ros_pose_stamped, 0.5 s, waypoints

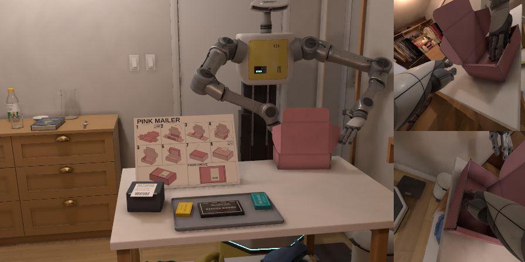R 538 -30 17, -7 -23 -97, 32 92 -24, 40, tips 30 105 101, 29 155 105, 4 166 109, -19 154 109. L 594 271 75, 18 -17 -97, -75 62 -25, 38, tips 30 -104 101, 25 -152 109, 4 -166 110, -19 -157 105. Base. Camera 2360 -526 633, -97 6 -25, 6 100 -2
right_pose: {position: {x: 0.5379, y: -0.0304, z: 0.0171}, orientation: {x: -0.165, y: -0.979, z: 0.122, w: 0.016}}
right_gripper: {position: 0.0395}
right_thumb: {thumb_x: 0.0304, thumb_y: 0.1045, thumb_z: 0.1012}
right_index: {index_x: 0.0287, index_y: 0.1546, index_z: 0.1049}
right_middle: {middle_x: 0.0042, middle_y: 0.1660, middle_z: 0.1094}
right_ring: {ring_x: -0.0189, ring_y: 0.1535, ring_z: 0.1092}
left_pose: {position: {x: 0.5944, y: 0.2715, z: 0.0751}, orientation: {x: -0.421, y: 0.898, z: -0.117, w: 0.047}}
left_gripper: {position: 0.0382}
left_thumb: {thumb_x: 0.0304, thumb_y: -0.1043, thumb_z: 0.1008}
left_index: {index_x: 0.0251, index_y: -0.1517, index_z: 0.1088}
left_middle: {middle_x: 0.0044, middle_y: -0.1657, middle_z: 0.1100}
left_ring: {ring_x: -0.0190, ring_y: -0.1565, ring_z: 0.1050}
base: {forward: 0.0000, left: 0.0000, turn_left: 0.000}

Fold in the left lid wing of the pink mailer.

right_pose: {position: {x: 0.5340, y: -0.0379, z: 0.0057}, orientation: {x: -0.167, y: -0.972, z: 0.165, w: 0.029}}
right_gripper: {position: 0.0247}
right_thumb: {thumb_x: 0.0304, thumb_y: 0.1047, thumb_z: 0.1015}
right_index: {index_x: 0.0288, index_y: 0.1548, index_z: 0.1047}
right_middle: {middle_x: 0.0052, middle_y: 0.1409, middle_z: 0.1304}
right_ring: {ring_x: -0.0187, ring_y: 0.1567, ring_z: 0.1047}
left_pose: {position: {x: 0.5588, y: 0.2207, z: 0.0748}, orientation: {x: -0.520, y: 0.845, z: -0.109, w: 0.064}}
left_gripper: {position: 0.0412}
left_thumb: {thumb_x: 0.0305, thumb_y: -0.1043, thumb_z: 0.1009}
left_index: {index_x: 0.0331, index_y: -0.1571, index_z: 0.0992}
left_middle: {middle_x: 0.0044, middle_y: -0.1658, middle_z: 0.1098}
left_ring: {ring_x: -0.0192, ring_y: -0.1562, ring_z: 0.1048}
base: {forward: -0.0001, left: -0.0001, turn_left: 0.000}
